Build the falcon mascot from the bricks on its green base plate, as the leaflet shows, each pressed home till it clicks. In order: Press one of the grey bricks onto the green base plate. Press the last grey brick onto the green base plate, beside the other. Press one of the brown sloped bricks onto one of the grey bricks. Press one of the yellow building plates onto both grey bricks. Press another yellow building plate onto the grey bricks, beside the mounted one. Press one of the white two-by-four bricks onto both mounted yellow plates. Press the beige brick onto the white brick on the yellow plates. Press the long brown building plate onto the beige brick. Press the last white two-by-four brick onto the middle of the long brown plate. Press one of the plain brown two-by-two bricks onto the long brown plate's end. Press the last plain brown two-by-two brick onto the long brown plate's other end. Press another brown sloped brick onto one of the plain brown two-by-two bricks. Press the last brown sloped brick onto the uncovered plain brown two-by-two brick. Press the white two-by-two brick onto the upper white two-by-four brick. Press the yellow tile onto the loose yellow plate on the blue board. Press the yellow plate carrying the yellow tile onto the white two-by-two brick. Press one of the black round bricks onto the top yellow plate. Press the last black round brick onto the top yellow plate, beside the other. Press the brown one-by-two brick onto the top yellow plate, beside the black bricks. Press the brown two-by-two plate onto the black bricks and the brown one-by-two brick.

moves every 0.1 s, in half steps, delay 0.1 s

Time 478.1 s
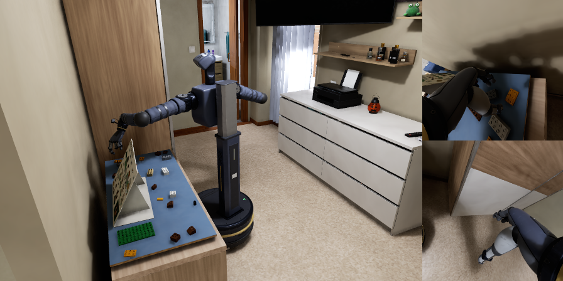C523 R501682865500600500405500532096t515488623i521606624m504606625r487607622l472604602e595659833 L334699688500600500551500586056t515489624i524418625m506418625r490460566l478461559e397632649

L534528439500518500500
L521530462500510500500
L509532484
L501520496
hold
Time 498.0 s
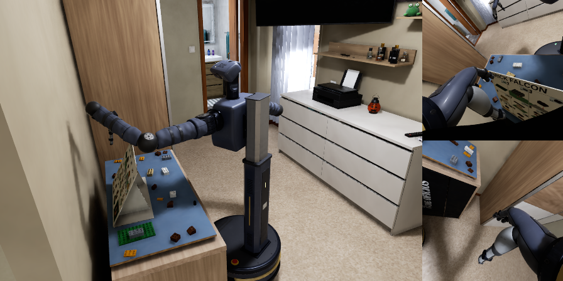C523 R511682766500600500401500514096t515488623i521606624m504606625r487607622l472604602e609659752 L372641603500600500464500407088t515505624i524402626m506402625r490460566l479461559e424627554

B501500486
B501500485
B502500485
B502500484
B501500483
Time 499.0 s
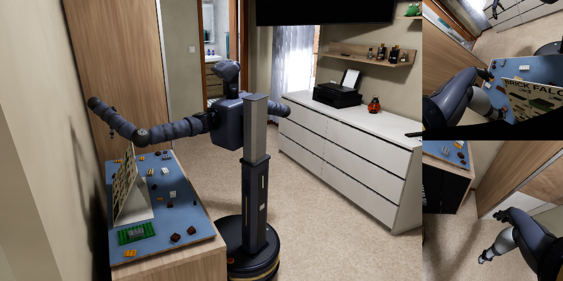C523 R525682769500600500403500526096t515488623i521606624m504606625r487607622l472604602e621659743 L368641624500600500454500411088t515505624i524402626m506402625r490460566l479461559e414627569

B502500483
B502500483
B501500484
B501500485
B501500486
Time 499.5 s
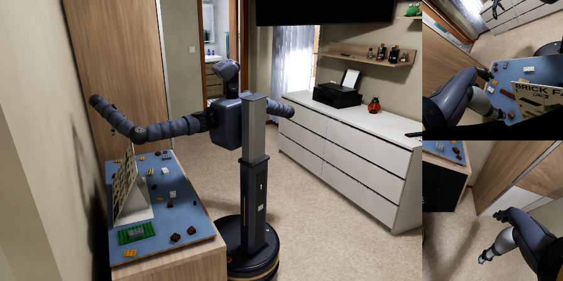C523 R533682770500600500405500532096t515488623i521606624m504606625r487607622l472604602e627659738 L366641635500600500448500415088t515505624i524402626m506402625r490460566l479461559e409627578

B501500487
B501500489
B501500490
B501500491
B501500493
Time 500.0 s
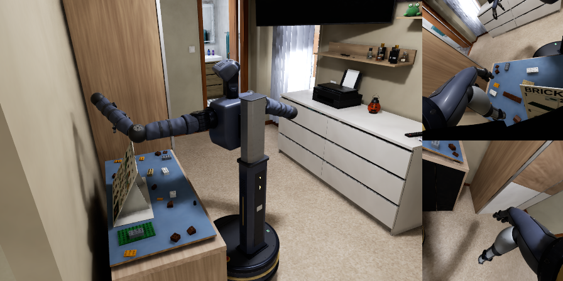C523 R538682770500600500407500536096t515488623i521606624m504606625r487607622l472604602e631659734 L366641643500600500444500417088t515505624i524402626m506402625r490460566l479461559e406627584

B501500495
B500500496
hold
hold
B500500499
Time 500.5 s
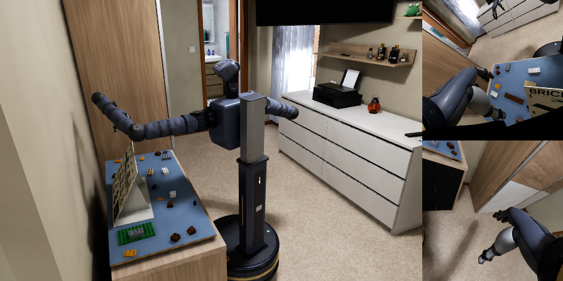C523 R540682770500600500407500537096t515488623i521606624m504606625r487607622l472604602e632659732 L366641646500600500443500418088t515505624i524402626m506402625r490460566l479461559e404627587

B501500498
B501500497
B500500496
B500500494
B501500493
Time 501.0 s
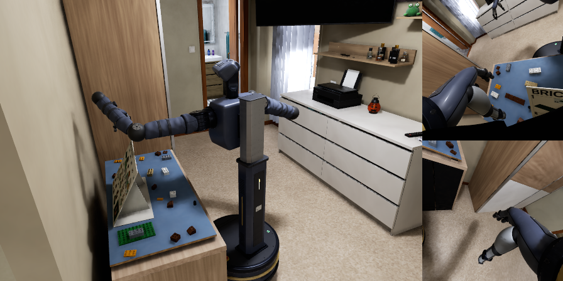C523 R541682771500600500408500538096t515488623i521606624m504606625r487607622l472604602e633659732 L366641647500600500442500418088t515505624i524402626m506402625r490460566l479461559e404627588

B501500492
B501500492
B500500492
B500500492
B501500491
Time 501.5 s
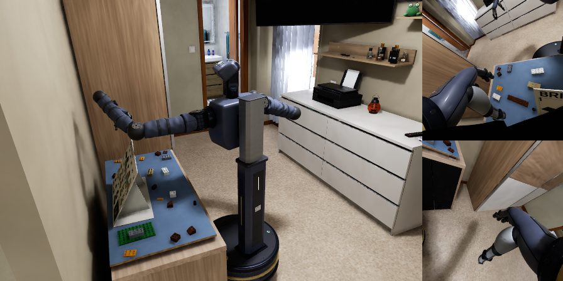C523 R545682771500600500409500541096t515488623i521606624m504606625r487607622l472604602e635659729 L366641653500600500440500420088t515505624i524402626m506402625r490460566l479461559e402627592

B501500491
R500500502 B501500492
B501500492
B502500490
B502500489
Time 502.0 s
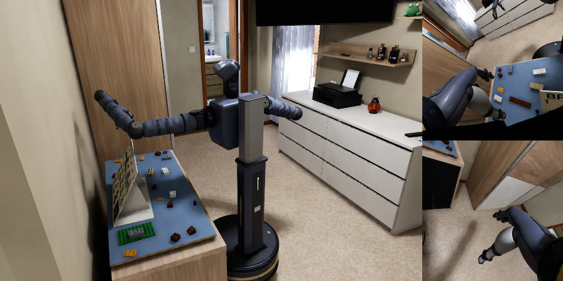C523 R548682770500600500410500543096t515488623i521606624m504606625r487607622l472604602e637659727 L366641656500600500438500421088t515505624i524402626m506402625r490460566l479461559e401627595

L500500500 B503500489
B503500489
B503500488
hold
hold
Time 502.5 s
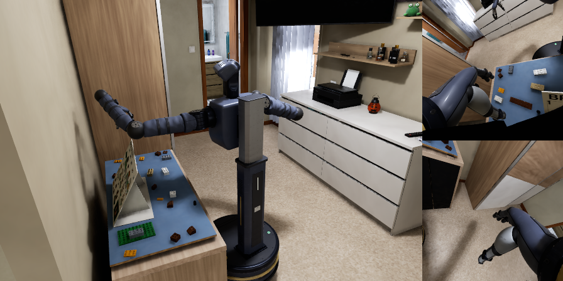C523 R549682770500600500410500544096t515488623i521606624m504606625r487607622l472604602e638659726 L366641657500600500438500422088t515505624i524402626m506402625r490460566l479461559e401627596

B499500485
B487501475
L502500500 B470502463
R507498495 L506496499 B454502458
L509492493502500502500 B443502462
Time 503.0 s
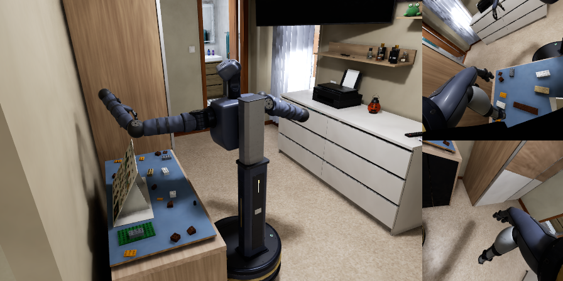C523 R563682763500600499414500551096t515488623i521606624m504606625r487607622l472604602e646659715 L371642666501600499431500427088t515505624i524402626m506402625r490460566l479461559e401627600

B440502462
B444501463
B455501469
B469500478
B486500490
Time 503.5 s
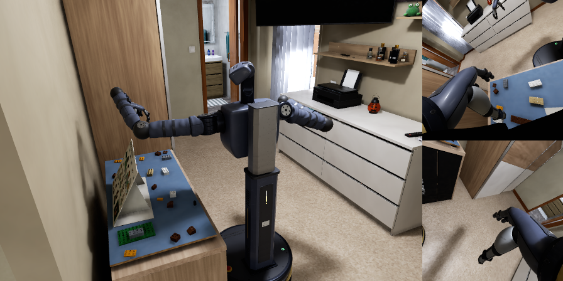C523 R592682732499600501422499562096t515488623i521606624m504606625r487607622l472604602e668659673 L389640662500600501422500437088t515505624i524402626m506402625r490460566l479461559e409627595

R496502506 L496504504
hold
hold
hold
hold
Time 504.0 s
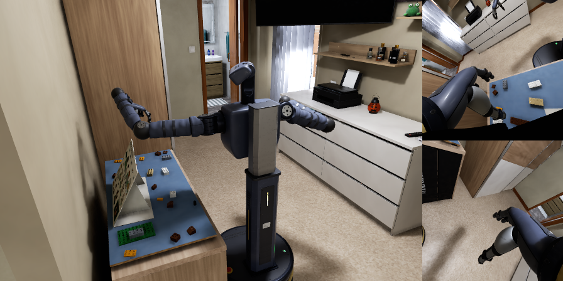C523 R593682731500600500422500562096t515488623i521606624m504606625r487607622l472604602e670659668 L390641662500600500422500438088t515505624i524402626m506402625r490460566l479461559e410627594

R500500500
hold
hold
hold
L496494530500502500500
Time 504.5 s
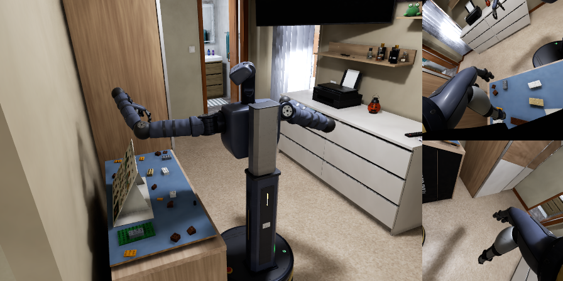C523 R593682731500600500422500563096t515488623i521606624m504606625r487607622l472604602e670659668 L390641663500600500422500438088t515505624i524402626m506402625r490460566l479461559e410627594

L495494569500506500500
L511512601500510500500
L534534616500514500500
L555560602500518502500
L566580582500520502500
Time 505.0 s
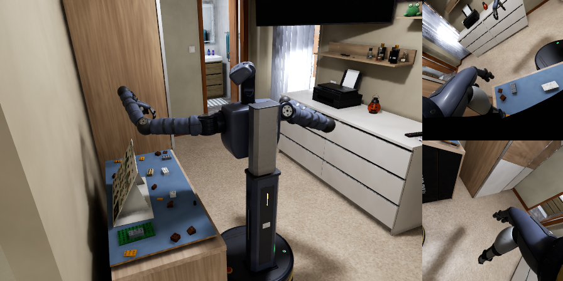C523 R593682731500600500422500563096t515488623i521606624m504606625r487607622l472604602e670659668 L394645685501600500416501445088t515505624i524402626m506402625r490460566l479461559e409629613

L566602558500520500500e505534516
L559618538500520500500e504540504
L550628521502520500500e504544496
L541632511502520500500
L528628504502518500500
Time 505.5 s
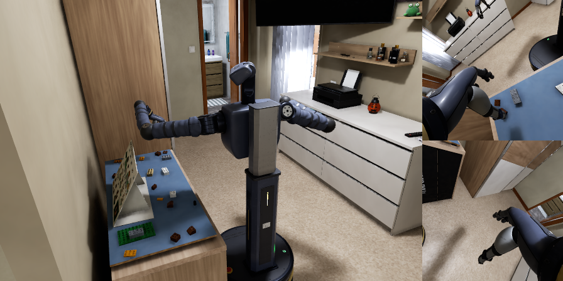C523 R593682731500600500422500563096t515488623i521606624m504606625r487607622l472604602e670659668 L410675697500600500408500462088t515505624i524402626m506402625r490460566l479461559e410639619

L518624501500516500500
L510608499500512500500
L506588500500508500500
L502566498
L500548498
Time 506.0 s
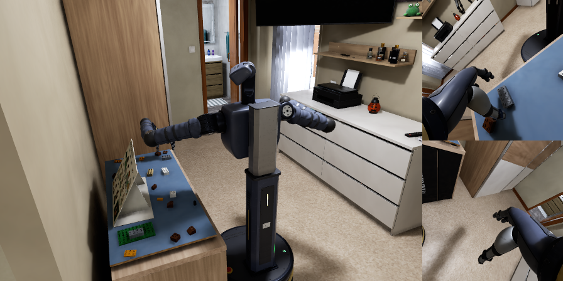C523 R593682731500600500422500563096t515488623i521606624m504606625r487607622l472604602e670659668 L414704697500600499404500473088t515505624i524402626m506402625r490460566l479461559e413650620

L500526500
hold
L500500500
hold
L500502500t500495500i500504500m501504500
L500512500500502500500t500494500
